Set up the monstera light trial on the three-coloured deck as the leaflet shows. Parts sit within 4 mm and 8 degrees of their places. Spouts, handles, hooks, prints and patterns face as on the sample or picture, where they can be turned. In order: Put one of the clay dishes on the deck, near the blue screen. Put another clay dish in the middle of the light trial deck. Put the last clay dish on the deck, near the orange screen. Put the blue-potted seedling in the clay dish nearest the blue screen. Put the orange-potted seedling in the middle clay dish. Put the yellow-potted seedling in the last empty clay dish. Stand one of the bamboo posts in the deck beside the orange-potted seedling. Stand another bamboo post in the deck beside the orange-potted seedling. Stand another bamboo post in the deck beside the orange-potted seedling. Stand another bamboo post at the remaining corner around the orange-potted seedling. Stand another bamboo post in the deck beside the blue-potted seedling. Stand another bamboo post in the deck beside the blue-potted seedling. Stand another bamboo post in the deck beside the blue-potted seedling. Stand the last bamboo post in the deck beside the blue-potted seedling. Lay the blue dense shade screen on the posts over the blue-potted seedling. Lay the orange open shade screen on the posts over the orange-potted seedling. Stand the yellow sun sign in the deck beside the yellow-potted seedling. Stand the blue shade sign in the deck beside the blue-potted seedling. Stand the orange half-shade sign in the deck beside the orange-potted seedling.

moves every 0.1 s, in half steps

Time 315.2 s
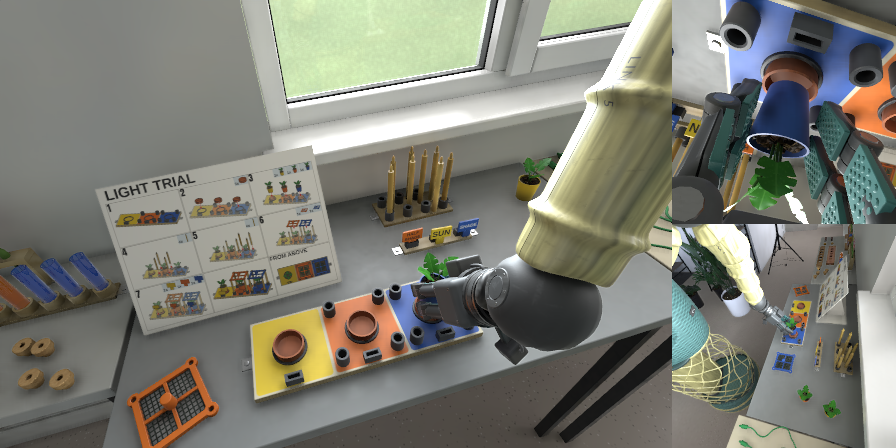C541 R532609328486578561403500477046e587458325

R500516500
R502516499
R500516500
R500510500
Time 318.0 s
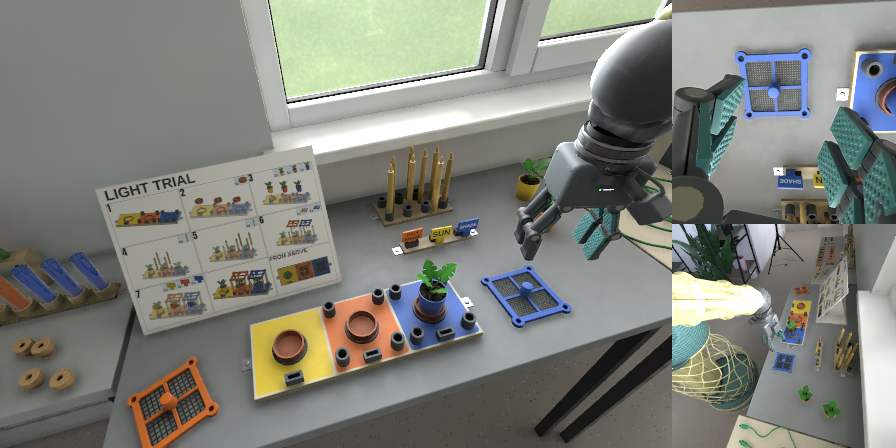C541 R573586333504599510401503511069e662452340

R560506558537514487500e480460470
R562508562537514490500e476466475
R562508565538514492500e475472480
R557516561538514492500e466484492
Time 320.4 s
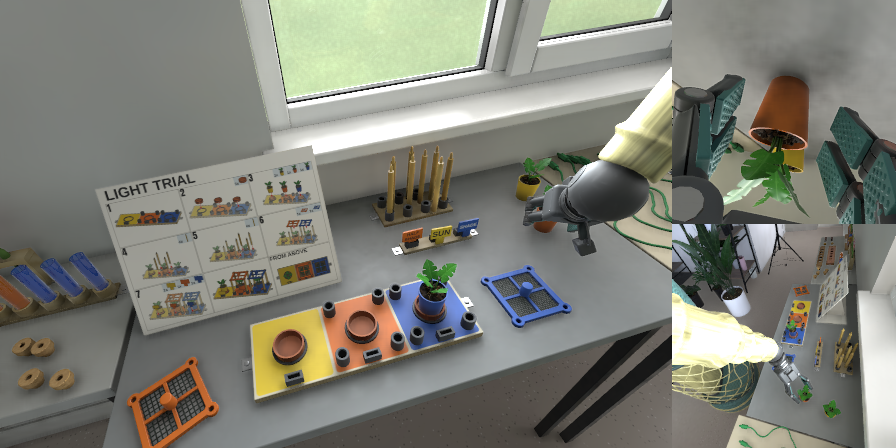C541 R603616378524575562406501535069e642465350

R506512508
R501502502
hold
hold
R500498500500500500476
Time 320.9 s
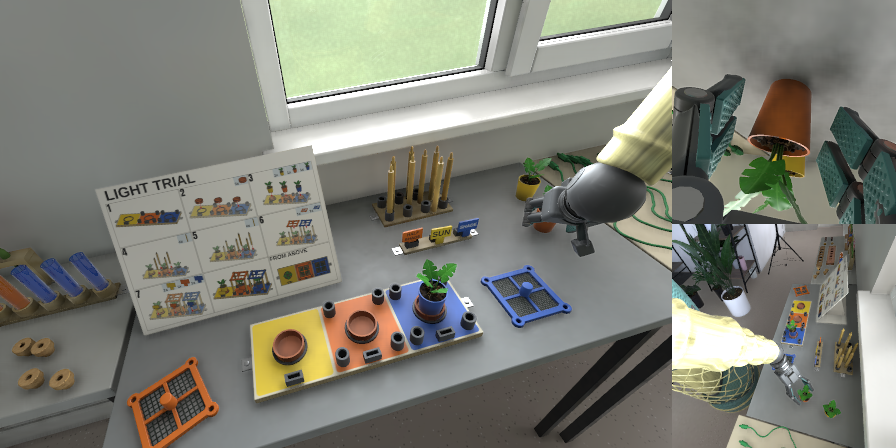C541 R603617379524575562406501535069e643467350

hold
hold
hold
R499492498
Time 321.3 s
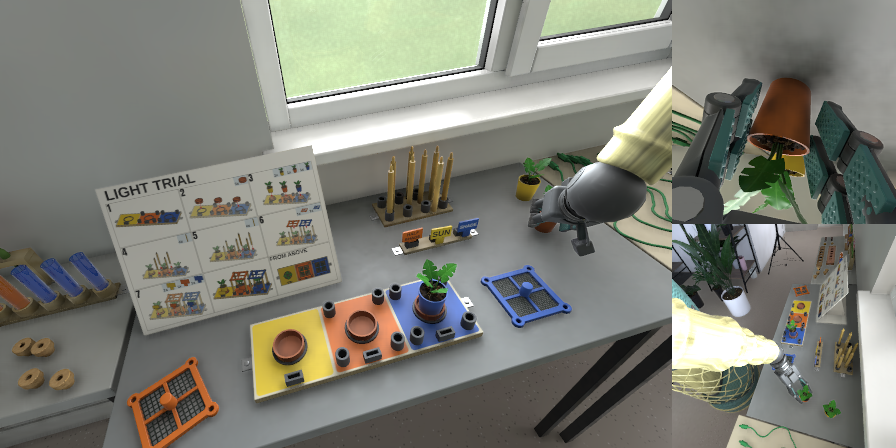C541 R603617379524575562406501535046e643467350

R496476498
R481456489
R454442473
R431440461500498500500
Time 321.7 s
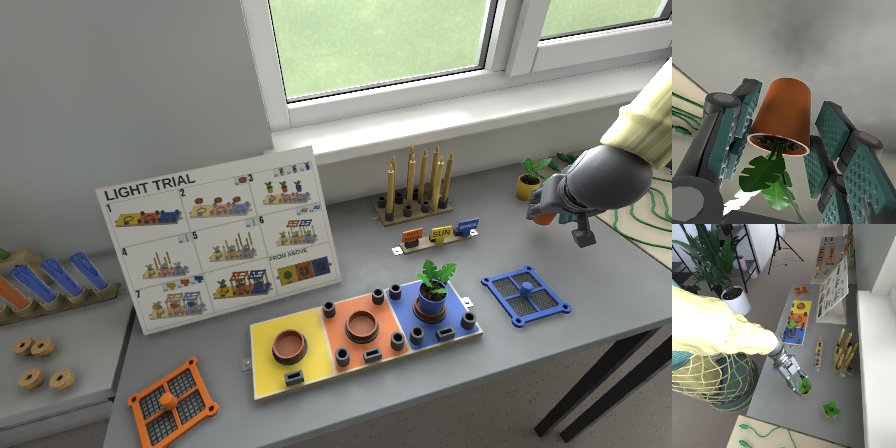C541 R597607375524575562406501535046e642460346

R417448454500496500500
R411456453e442474474
R411462453500498500500e439482476
R410466451500498500500e436484475
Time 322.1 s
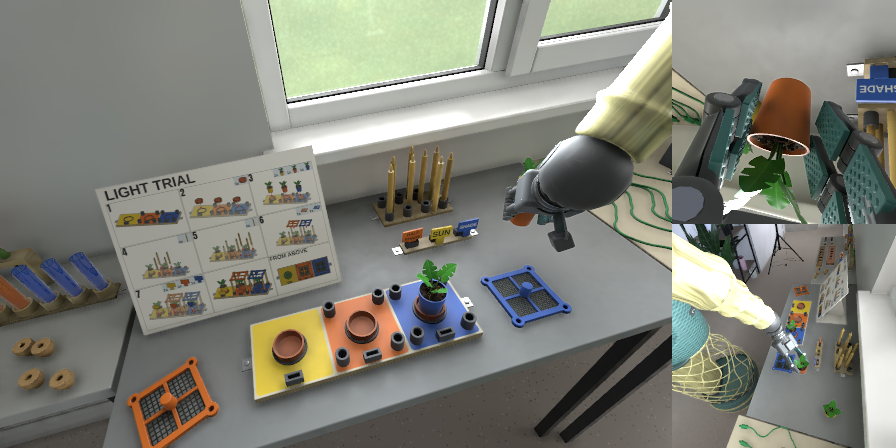C541 R578598365522575563406501533046e630454340

R409468450500498500500e432484473
R409470450500496500500e434486472
R409470450e437488470
R410470451e439490469
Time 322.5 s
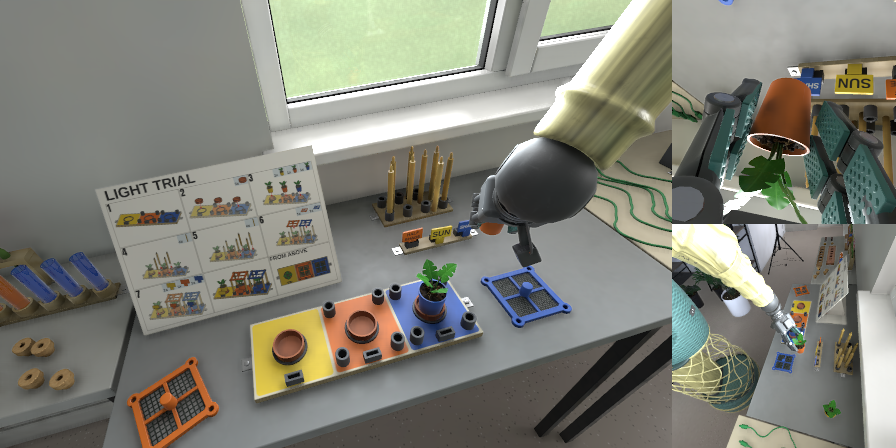C541 R561593355521575563405501531046e615450334

R410470451500498500500e439490469
R409470450500496500500e440492468
R409470450e442494466
R409470450501496502500e444496465
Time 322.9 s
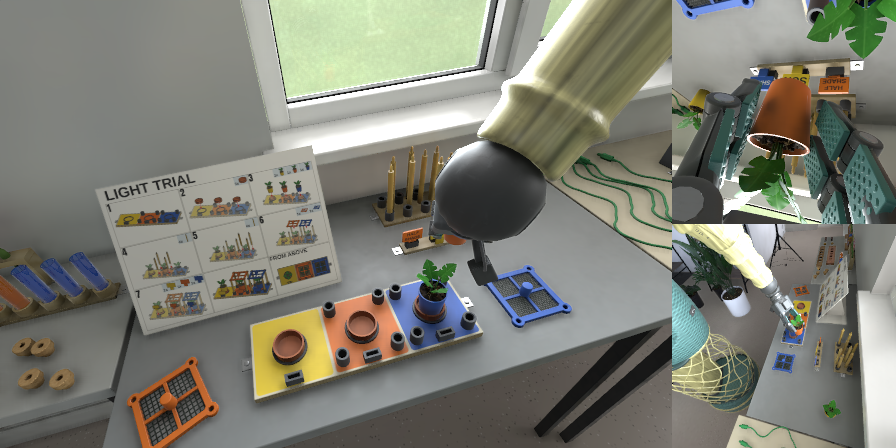C541 R539585342520575563404501529046e602449327

R409472450e444498465
R410478451500498500500e442504466
R408486451500498500500e436510465
R409500450500496500500e430520467
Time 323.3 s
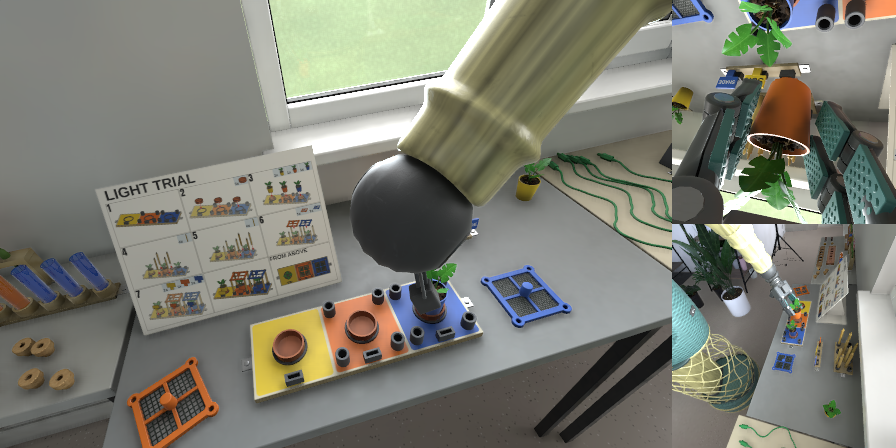C541 R519581331519575564404501528046e588450319

R409518450e425530470
R418540456e421544475
R434566465500496500500e423558481
R454584473e432564488
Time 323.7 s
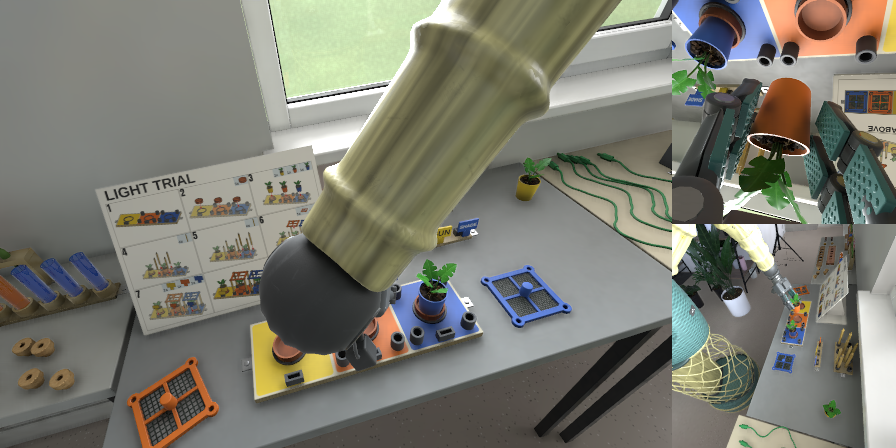C541 R502592322518575564403502526046e571459313

R472590483501496502500e442566495
R486578493e460554500
R496556498e475536502
R500530500
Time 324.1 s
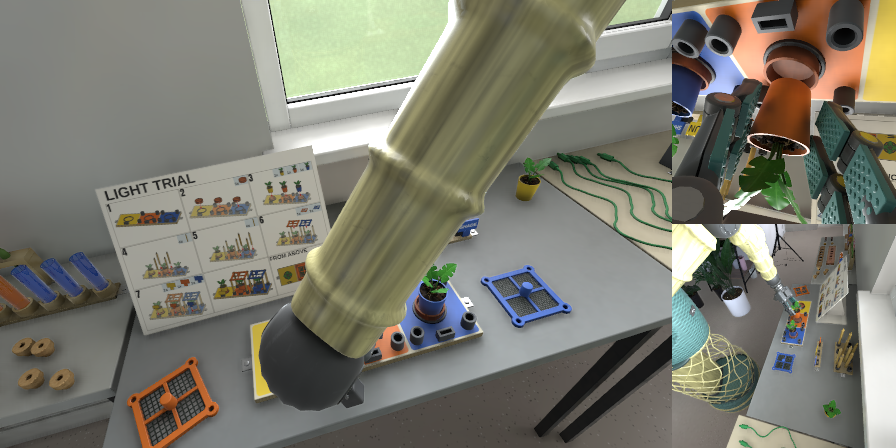C541 R499607321517575564403501525046e561471312

R502510499
R502500499500498500500
hold
hold
hold
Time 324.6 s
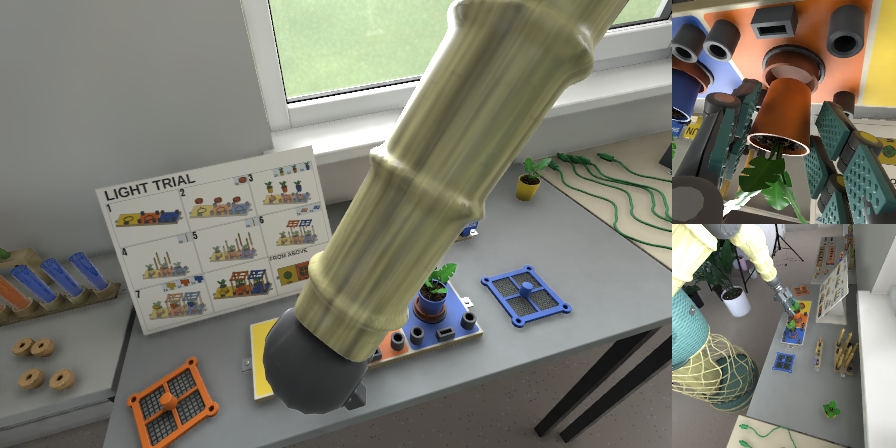C541 R500608320517575565403501524046e561472312

R501506502497500499500
R502514503
R502516503497500499500
R501516502
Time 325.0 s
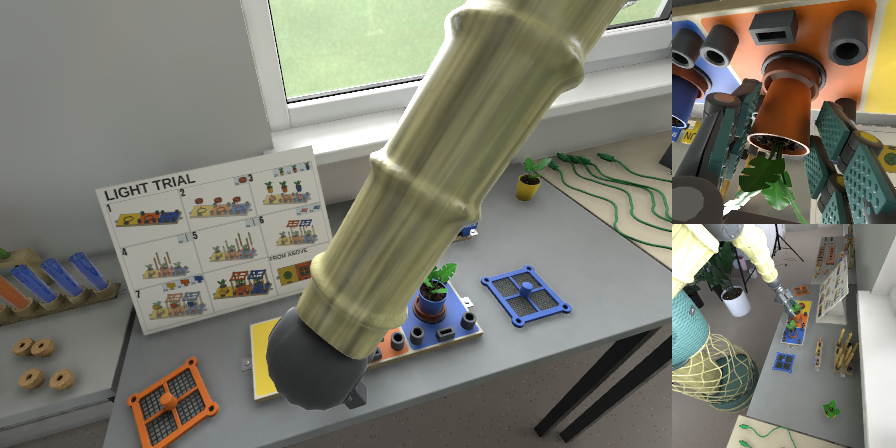C541 R500610321517576563403502524046e561473314

R502516499
R501516497
R499508498
R500502500
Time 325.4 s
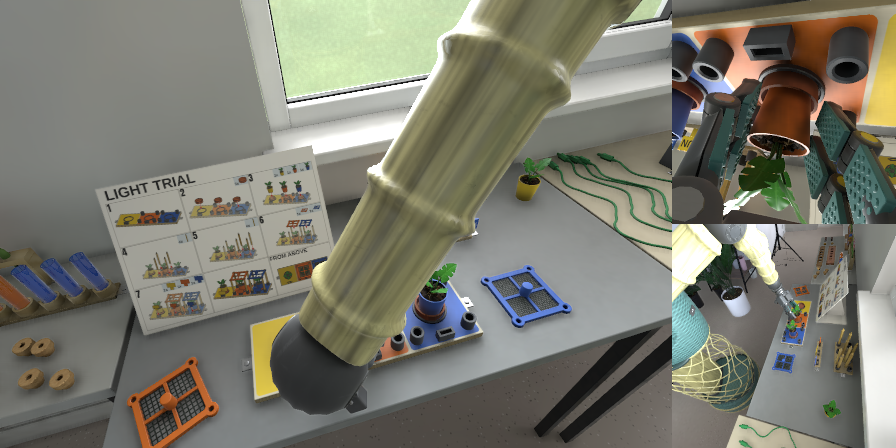C541 R500613321517576563403502524046e559475313

R500500500
hold
R500500500500500500515
hold
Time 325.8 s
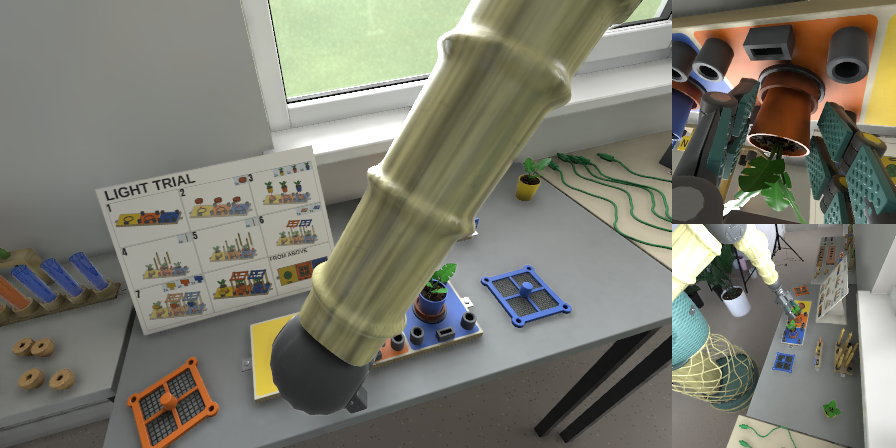C541 R500613321517576563403502524057e559475313

hold
hold
R499498498
R497486488e504494499
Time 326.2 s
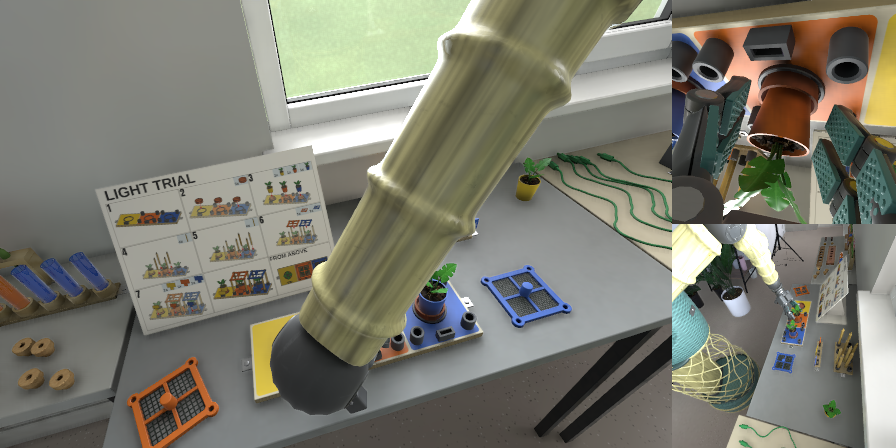C541 R500613321517576563403502524061e559475313

R493470476e507484496
R490450459494498502500e513468491
R487434444489498502500e522456493
R487422437482498502500e534452501
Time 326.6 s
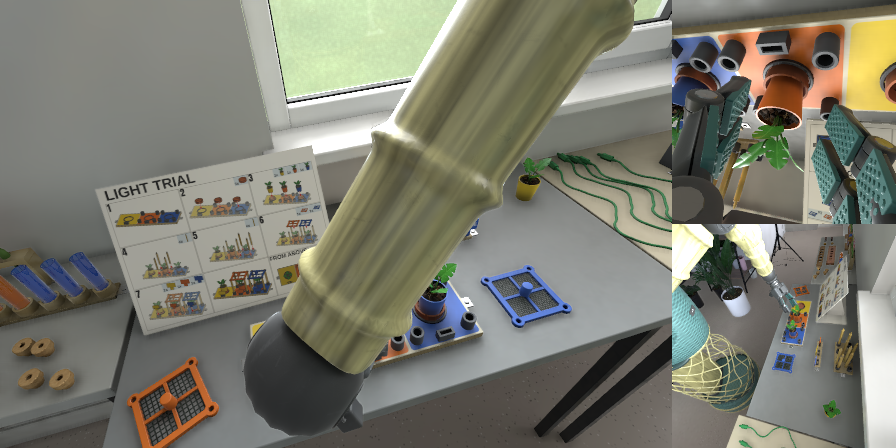C541 R498603313515578560403502523061e562469312

R491416436478498503500e548452511
R507414445478496503500e562452521
R525418462478496503500e575454534
R552448502475496502500e594470558
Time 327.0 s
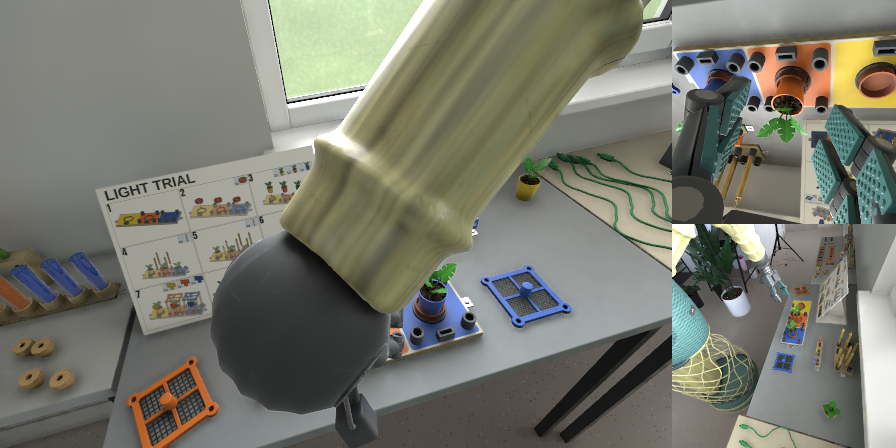C541 R500583301511588546402503519061e575458316

R575484544475496502500e612492582
R585508566476496504500e622510590
R587512570476496504500e627518586
R585512566476496504500e629524580
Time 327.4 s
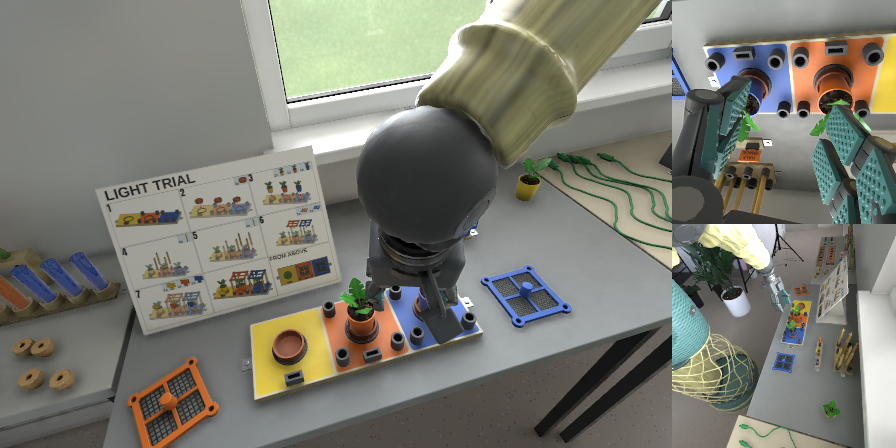C541 R516584313508595532401503515061e600458334

R585512566478496503500e630530573
R583514567478496503500e635536567
R583514567476496504500e636540557
R585512566477496505500e636544547
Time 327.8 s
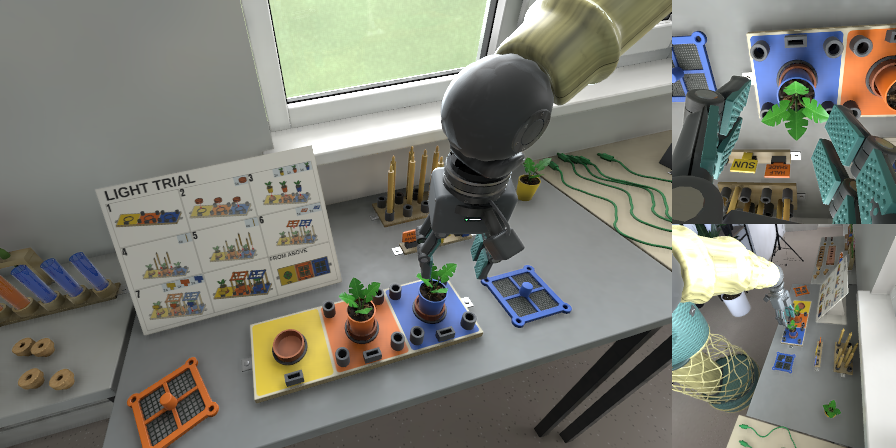C541 R536587329503599513401502511061e630466348

R585510566479496504500e635546538
R583512567486496504500e625544525
R581512569495494503500e614536513
R583510567508494502500e598518500
